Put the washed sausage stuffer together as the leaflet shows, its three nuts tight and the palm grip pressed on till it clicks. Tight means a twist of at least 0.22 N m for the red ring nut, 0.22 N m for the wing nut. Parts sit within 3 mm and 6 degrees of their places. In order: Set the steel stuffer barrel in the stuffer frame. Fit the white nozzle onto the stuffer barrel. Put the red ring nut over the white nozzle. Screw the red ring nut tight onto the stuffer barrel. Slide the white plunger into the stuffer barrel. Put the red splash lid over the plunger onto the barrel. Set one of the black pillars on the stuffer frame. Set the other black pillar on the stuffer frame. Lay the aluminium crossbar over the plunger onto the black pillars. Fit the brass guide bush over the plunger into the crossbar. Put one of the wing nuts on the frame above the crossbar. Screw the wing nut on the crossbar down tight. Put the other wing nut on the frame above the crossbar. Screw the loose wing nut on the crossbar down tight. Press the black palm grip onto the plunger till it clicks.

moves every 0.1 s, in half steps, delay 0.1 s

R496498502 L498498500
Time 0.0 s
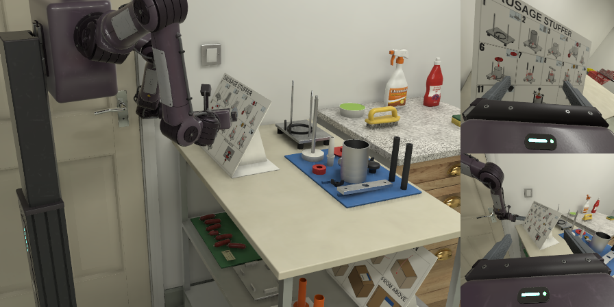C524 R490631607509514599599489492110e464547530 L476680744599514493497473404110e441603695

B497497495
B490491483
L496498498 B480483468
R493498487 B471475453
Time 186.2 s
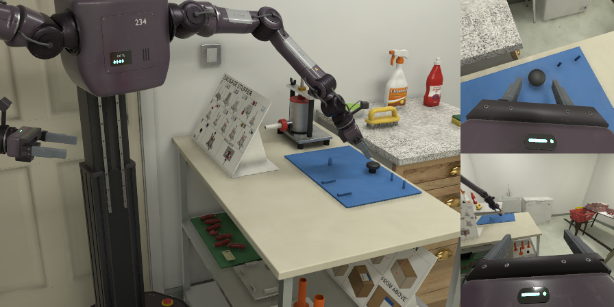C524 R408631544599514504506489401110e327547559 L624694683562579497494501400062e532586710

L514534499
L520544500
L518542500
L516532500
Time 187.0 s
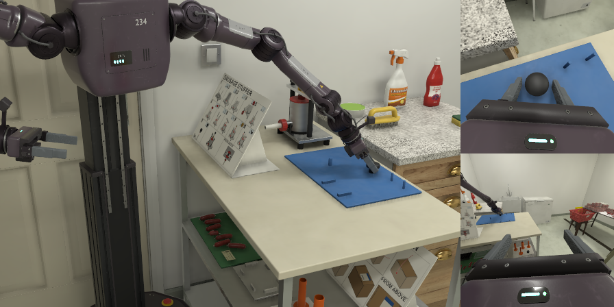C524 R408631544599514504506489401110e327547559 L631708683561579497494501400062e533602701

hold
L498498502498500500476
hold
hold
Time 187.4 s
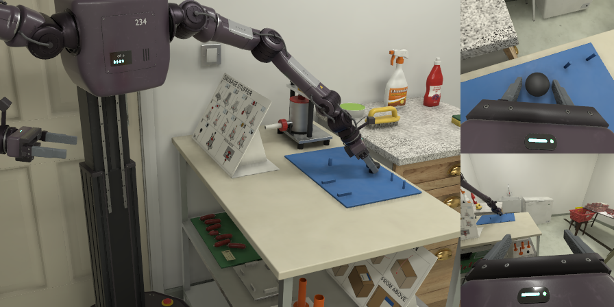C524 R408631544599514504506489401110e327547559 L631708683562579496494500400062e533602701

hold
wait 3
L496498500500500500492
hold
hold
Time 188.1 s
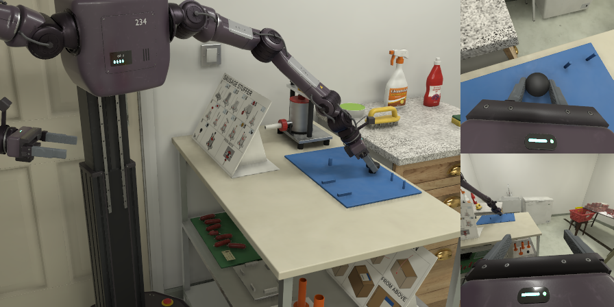C524 R408631544599514504506489401110e327547559 L631708683562579496494500400046e533602701

hold
L498478504500498500500
L493456509500496500500
L481438532500492500500
L464430553500488502500
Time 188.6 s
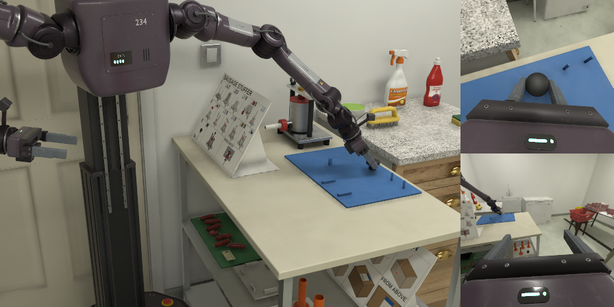C524 R408631544599514504506489401110e327547559 L630703684562579497496500400046e533598704

L457426566500484502500
L454428570500482502500
L454428570500482502500
L454430570500482502500e473418529
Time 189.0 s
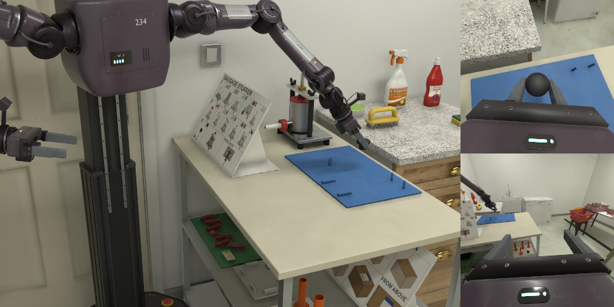C524 R407630544599514504506488401110e327547559 L622688697561579504507500400046e531578714

L452432571500482502500
L452432571500482502500
L452432573500482502500
L452434573500482502500
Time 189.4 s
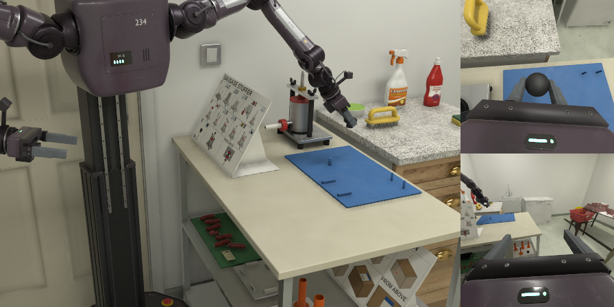C524 R408631544599514504506489401110e327547559 L611671714558580513522500402046e522556720

L452434573500482500500
L452434573500482500500
L452436575500482500500
L452438575500482500500
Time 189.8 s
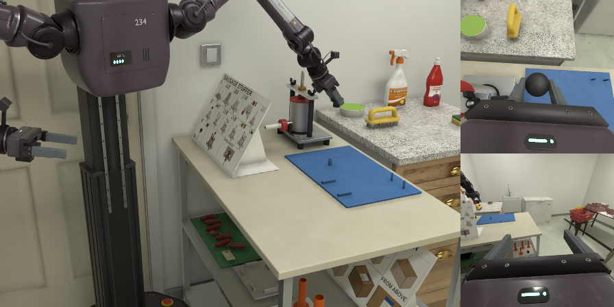C524 R408631544599514504506489401110e327547559 L602659729556580520534500406046e515545722

L450438575502482500500
L450440575502482500500
L450442577500482498500
L449446579500482498500e449470505
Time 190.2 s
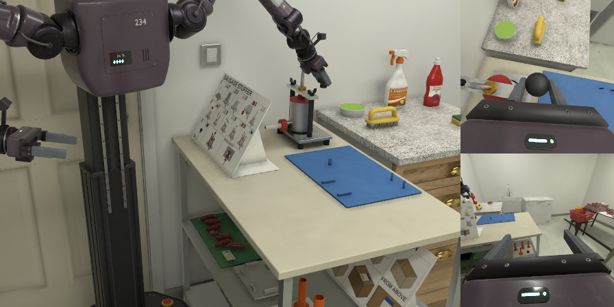C524 R408631544599514504506489401110e327547559 L592645745553580528547501412046e504534722

L445458583502482498500
L445472583502482498500
L455484568500486498500
L469494549500490498500
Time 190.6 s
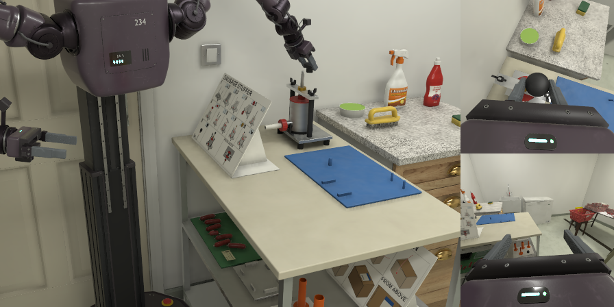C524 R407631544599514504506489401110e327547559 L579636765549579537560500420046e493528724

L483498526502494500500
hold
L498498500500498500500
hold
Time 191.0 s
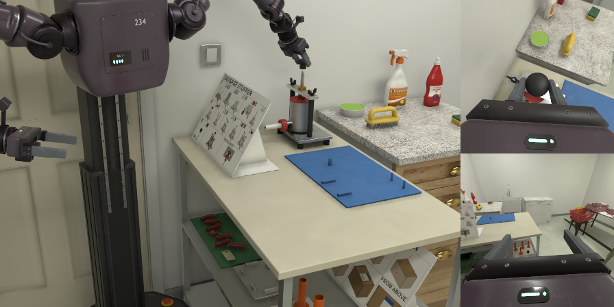C524 R407630544599514504506488401110e327547559 L576635770548579539562500422046e492528724

hold
L498504502
L498510500
L498514500500502498500
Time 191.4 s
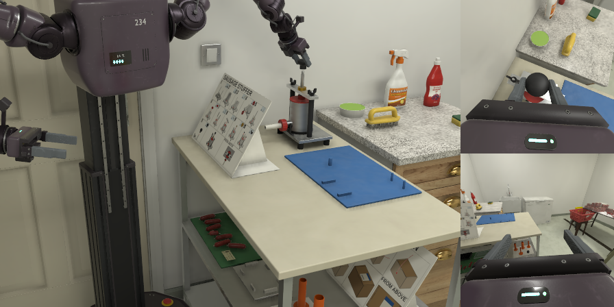C524 R407631544599514504506489401110e327547559 L576636770548579539563500422046e493528724

L498518500
L498518502500500500500
L498518502
L502518502
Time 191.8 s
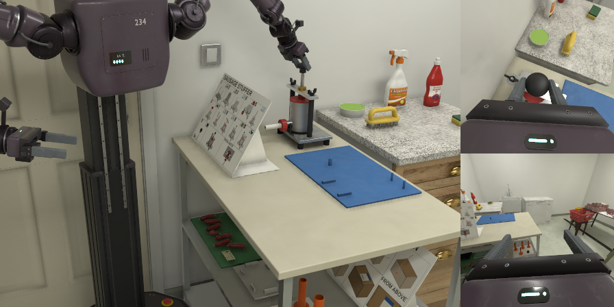C524 R407631544599514504506489401110e327547559 L576640770549578539562500422046e494530725

L502518504
L502524504
L504528504
hold
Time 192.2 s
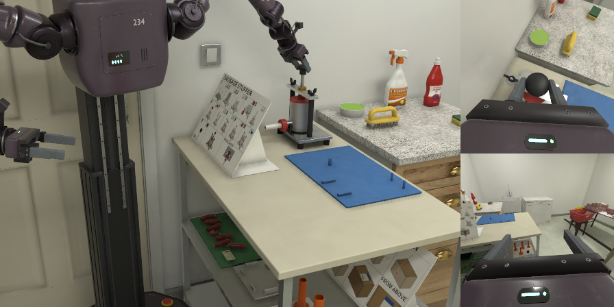C524 R406631543599514504506489401110e327547559 L576641770550577540563500422046e495532726

hold
hold
hold
L500522502
L500516502
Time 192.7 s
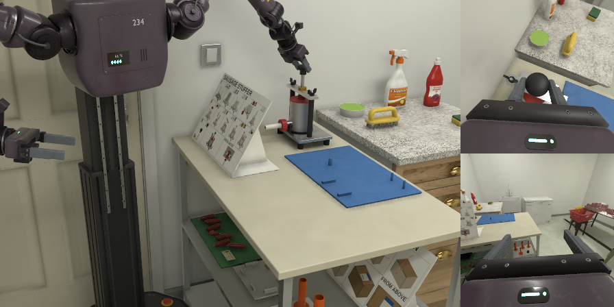C524 R407631543599514504506489401110e327547559 L577641770550577540563500422046e495532726

L498506500
L496496500
L496490500
L496486500
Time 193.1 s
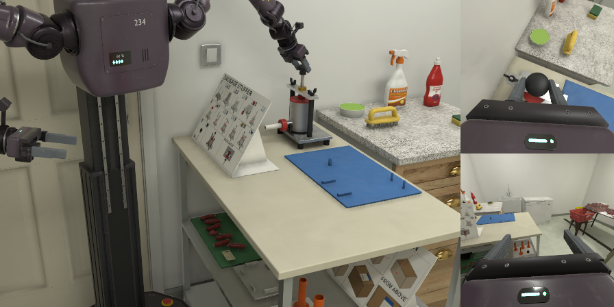C524 R408631544599514504506489401110e327547559 L576641770549578539563500422046e494531725

hold
hold
hold
L496494500
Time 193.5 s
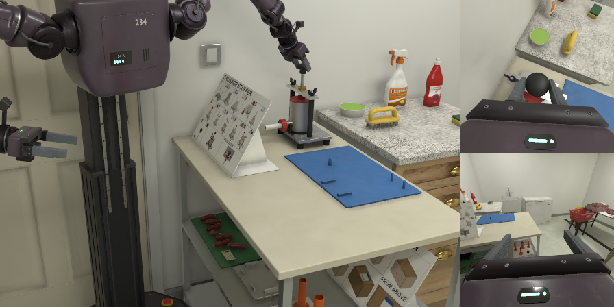C524 R408630544599514504506488401110e327547559 L576640770548579539563500422046e494530725

hold
L498498500
L496502500
L496504500
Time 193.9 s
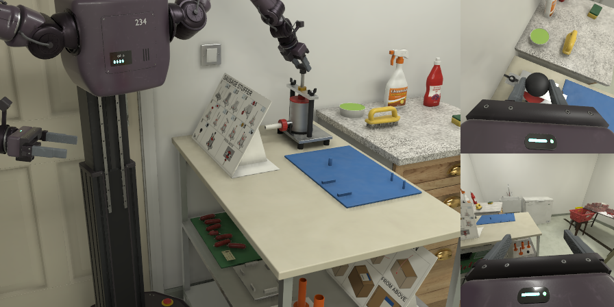C524 R408630544599514504506488401110e327547559 L576640770548579539563500422046e494530725

L496502500
hold
hold
L496498500500500500516
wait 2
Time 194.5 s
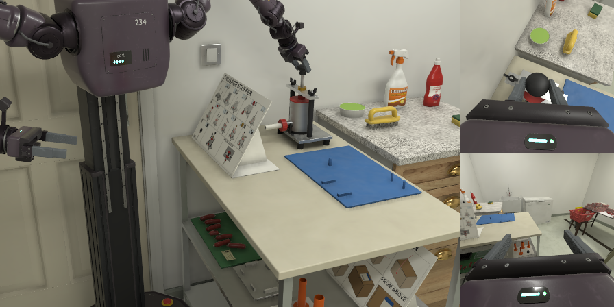C524 R408630544599514504506489401110e327547559 L576641770548578539563500422046e494531725

hold
hold
hold
hold
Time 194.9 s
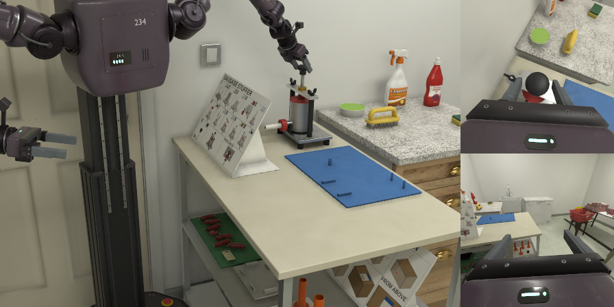C524 R407631544599514504506489401110e327547559 L576641770548579539563500422062e494530725

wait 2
L492488495
L487476491
L483472488
L481474488
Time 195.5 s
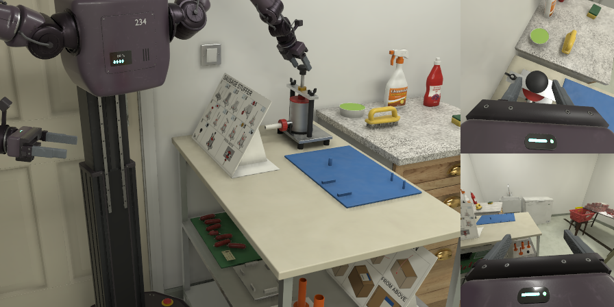C524 R408631544599514504506489401110e327547559 L574637768548578539563500422062e491527724

L481474488e484476482
L483474488e522458442
L483476488500500498500e565450398
L480482484e587464379
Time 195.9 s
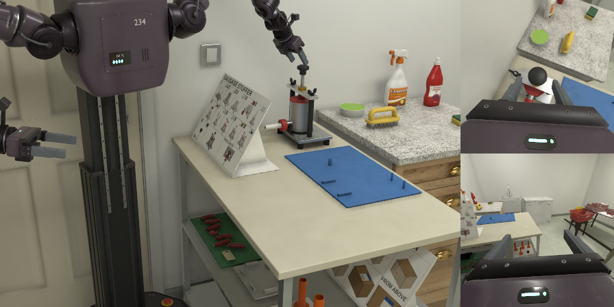C524 R407630544599514504506488401110e327547559 L571632766549578539563500422062e492522717

L478484482e589486381
L476486483e584506388
L473486485e577522398
L473486487e570536405
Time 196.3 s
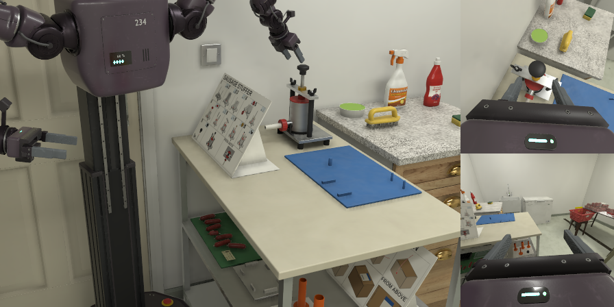C524 R408631543599514504506489401110e327547559 L565628761549578539563500422062e515519685

L471486485e564546412
L475490485498500502500e547542435
L489494493e523524468
hold
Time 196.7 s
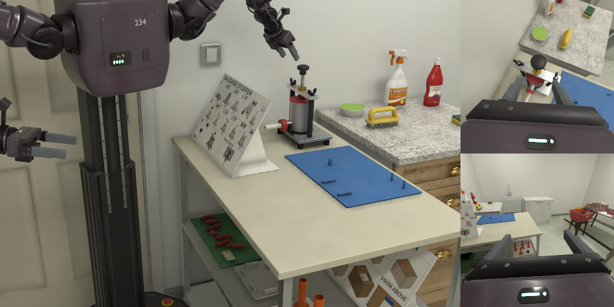C524 R407631543599514504506489401110e327547559 L561626758548579539563500422062e524526672

hold
hold
hold
hold
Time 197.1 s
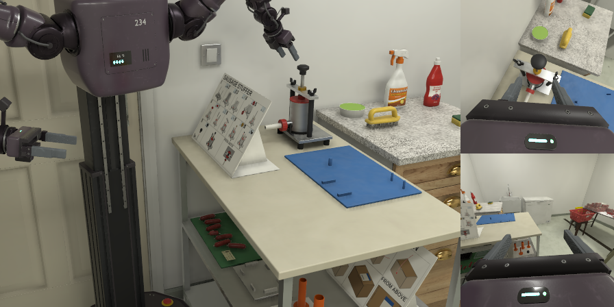C524 R407631544599514504506489401110e327547559 L561626758548579539563500422062e525527671

L500500502
hold
hold
hold
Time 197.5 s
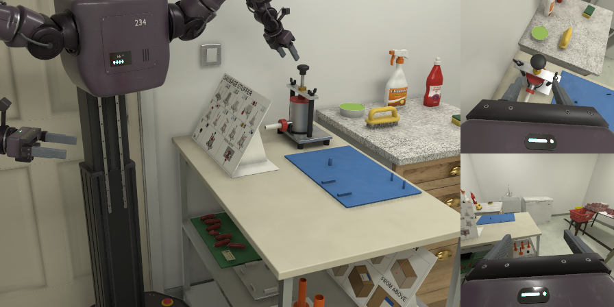C524 R407631543599514504506489401110e327547559 L561626758548579539563500422062e525527672

hold
hold
hold
hold
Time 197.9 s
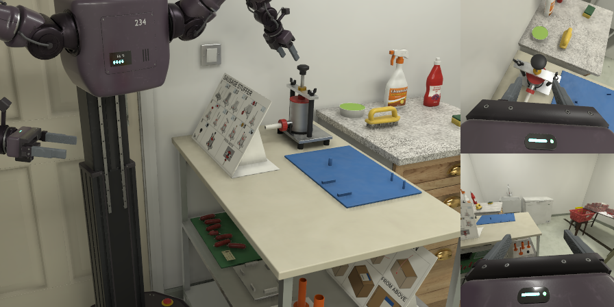C524 R407631544599514504506489401110e327547559 L561626758548579539563500422062e525527672

hold
hold
hold
hold
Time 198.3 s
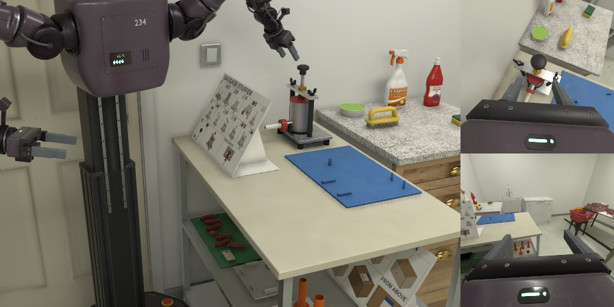C524 R407631544599514504506489401110e327547559 L561626758548579539563500422062e525527672

done
